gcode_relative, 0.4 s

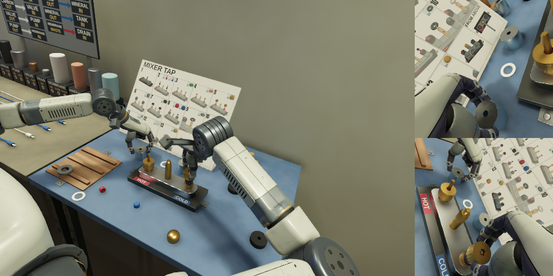R 535 -76 106, 0 0 -100, 76 65 0, 29, tips 15 24 124, 24 69 125, 6 68 125, -10 42 56, -22 42 51. L 614 174 36, 0 0 -100, -76 64 0, 38, tips 15 -19 124, 24 -73 125, 6 -72 125, -10 -43 56, -22 -41 51. Base. Camera 38 -308 576, 79 31 -53, 43 -89 12

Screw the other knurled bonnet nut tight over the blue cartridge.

T1 G91 G1 X0.3 Y-1.0 Z-22.9 A0.0 B0.0 C0.0 S14.4
T2 G91 G1 X0.0 Y0.0 Z0.0 A0.0 B0.0 C0.0 S23.2
